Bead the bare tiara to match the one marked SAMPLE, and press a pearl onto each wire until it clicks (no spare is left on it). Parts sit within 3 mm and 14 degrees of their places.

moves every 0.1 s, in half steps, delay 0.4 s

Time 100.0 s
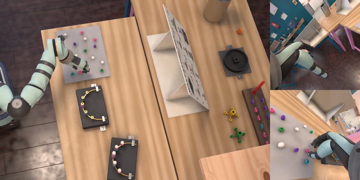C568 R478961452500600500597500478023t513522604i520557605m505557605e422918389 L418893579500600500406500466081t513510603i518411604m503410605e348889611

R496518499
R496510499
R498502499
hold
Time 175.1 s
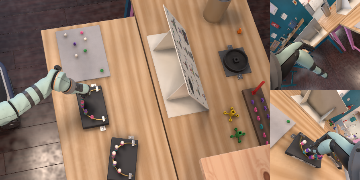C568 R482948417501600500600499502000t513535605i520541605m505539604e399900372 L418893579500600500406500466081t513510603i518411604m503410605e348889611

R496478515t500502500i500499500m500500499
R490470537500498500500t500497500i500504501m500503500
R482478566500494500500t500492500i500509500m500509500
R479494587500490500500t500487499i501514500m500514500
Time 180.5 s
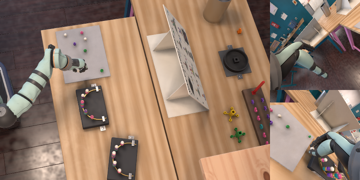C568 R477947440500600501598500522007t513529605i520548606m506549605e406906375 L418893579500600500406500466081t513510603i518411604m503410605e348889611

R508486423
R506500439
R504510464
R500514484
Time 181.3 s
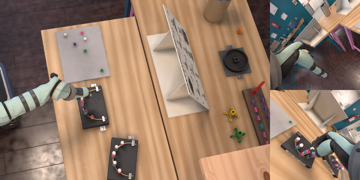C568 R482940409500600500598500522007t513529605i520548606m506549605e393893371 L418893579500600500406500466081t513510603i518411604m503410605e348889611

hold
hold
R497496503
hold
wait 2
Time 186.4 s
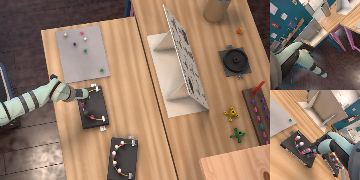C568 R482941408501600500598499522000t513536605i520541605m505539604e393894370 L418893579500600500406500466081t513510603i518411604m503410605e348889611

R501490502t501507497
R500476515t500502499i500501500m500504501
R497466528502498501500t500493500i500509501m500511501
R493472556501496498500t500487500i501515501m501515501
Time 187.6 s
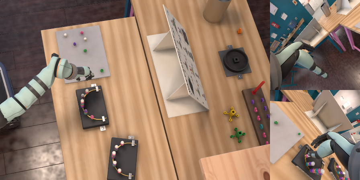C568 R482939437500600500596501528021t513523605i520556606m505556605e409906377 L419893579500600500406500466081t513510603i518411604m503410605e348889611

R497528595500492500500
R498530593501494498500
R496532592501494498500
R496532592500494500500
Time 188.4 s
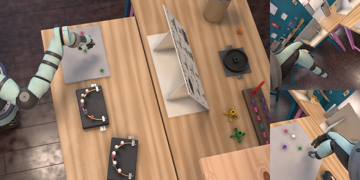C568 R482953480499600499593501538022t513522605i520556606m505556605e430922403 L418893579500600500406500465081t513510603i518411604m503410605e348889611

R498516522
R498508508
hold
hold
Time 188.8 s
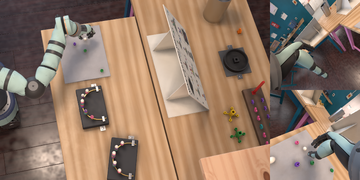C568 R482960494500600500591500541022t513522605i520556606m505556605e434927415 L418893579500600500406500466081t513510603i518411604m503410605e348889611

hold
hold
hold
R499496498
R499496496
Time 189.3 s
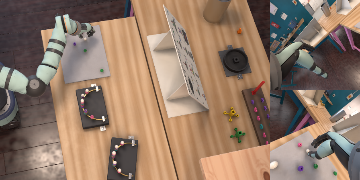C568 R482961495500600500591500541022t513522605i520556606m505556605e434928416 L418893579500600500406500466081t513510603i518411604m503410605e348889611

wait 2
R498498499
R498500499
R498508499
R496518499
R496524499
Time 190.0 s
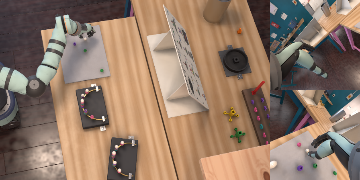C568 R482961495500600500591500541022t513522605i520556606m505556605e434928415 L418893579500600500406500466081t513510603i518411604m503410605e348889611

R498524499
R498518499
R498510499
R498504499
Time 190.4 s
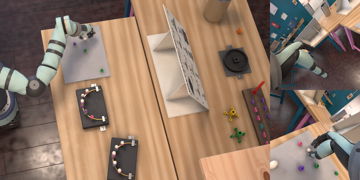C568 R481965495500600500591500541022t513522605i520556606m505556605e433930415 L418893579500600500406500466081t513510603i518411604m503410605e348889611

hold
Rt500504500i500496500m500498500
Rt500506500i500494500m500495500
Ri500494500
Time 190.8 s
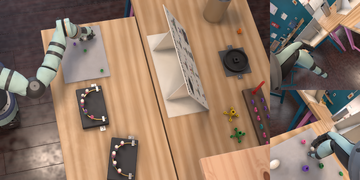C568 R482969495500600500591500541022t513522605i520556606m505556605e433932415 L418893579500600500406500466081t513510603i518411604m503410605e348889611

Rt500507499i500494499m500495500
Rt500507499i500494499m500495500
Ri500494500m500495500
Rt500501500i500498500m500499500
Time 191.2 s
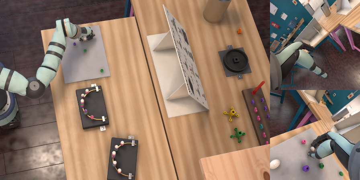C568 R481969495500600500591500541016t512524605i520552606m505554605e433932415 L418893579500600500406500466081t513510603i518411604m503410605e348889611

Rt501506498m500499499
Rt501510497i499498498m500497498
Rt501511496m500496498
Rt501511497i499496498m500495498
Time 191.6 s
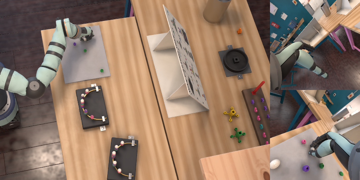C568 R481969495500600500591500541009t512527605i520547606m505550606e433932416 L418893579500600500406500466081t513510603i518411604m503410605e348889611

hold
Ri499495499
hold
hold
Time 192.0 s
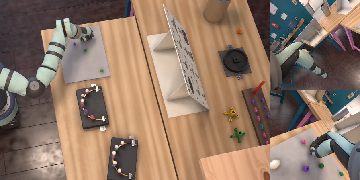C568 R482969495500600500591500541008t513529604i520548605m505550605e433932415 L418893579500600500406500466081t513510603i518411604m503410605e348889611

R499484496
R498470491
R500456471
R499446448
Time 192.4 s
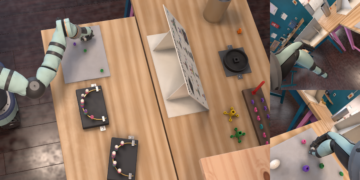C568 R482969495500600500591500541007t513529604i520547605m506550605e433932415 L418893579500600500406500466081t513510603i518411604m503410605e348889611

R500440430
R501438418
R502438414
R503440412
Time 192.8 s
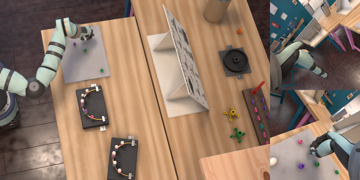C568 R482962490500600500591500541007t513529604i520547606m506550605e432927410 L418893579500600500406500466081t513510603i518411604m503410605e348889611

R503444410
R503446410
R502448409
R502450407
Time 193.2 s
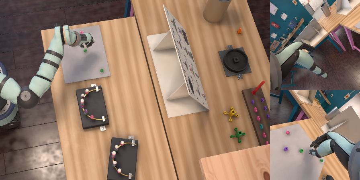C568 R483949472501600500591499541007t513529604i520547606m506550605e426918396 L418893579500600500406500466081t513510603i518411604m503410605e348889611

R503454405
R503458404
R503464404
R502470401
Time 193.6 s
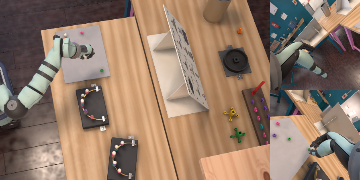C568 R483938452501600500591499541007t513529604i520547606m506550605e416910384 L418893579500600500406500466081t513510603i518411604m503410605e348889611

R502480399
R502494399
R501518403
R502538414
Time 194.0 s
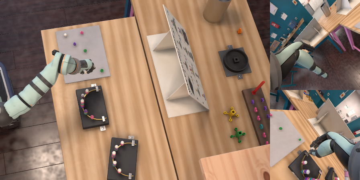C568 R485929430500600501591499541007t513529604i520547606m506550605e405903375 L418893579500600500406500466081t513510603i518411604m503410605e348889611

R500556438
R498568462
R499558481
R498542493t501508498i499496498
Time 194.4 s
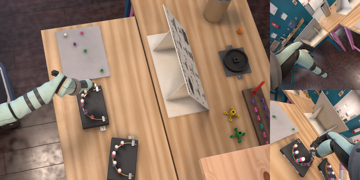C568 R486931408500600501591499541007t513529604i520547606m506550605e396897371 L418893579500600500406500466081t513510603i518411604m503410605e348889611

R496524499t501506498i499497498m499496498
R496508501
R496500501i500497499
Rt500507498m500497499
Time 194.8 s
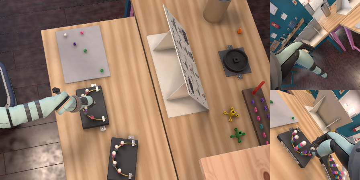C568 R486945401500600500591500541007t513529604i520547606m506550605e395897370 L418893579500600500406500466081t513510603i518411604m503410605e348889611

hold
hold
hold
hold
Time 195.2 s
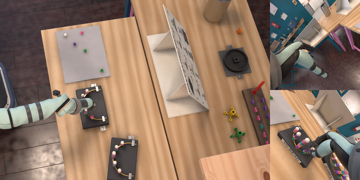C568 R486948401500600500591500541008t513528604i520547605m505549605e395897370 L418893579500600500406500466081t513510603i518411604m503410605e348889611

R495496503
hold
hold
hold
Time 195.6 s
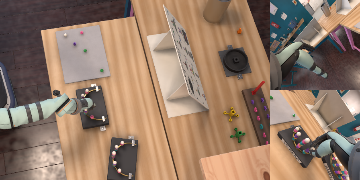C568 R486948401500600500591500541007t513528604i520547605m505550605e395897370 L418893579500600500406500466081t513510603i518411604m503410605e348889611

R497498503
R497500505
R497504503
R496508501t500505499i499498499m500497499
Rt500502500i500499500m500499500
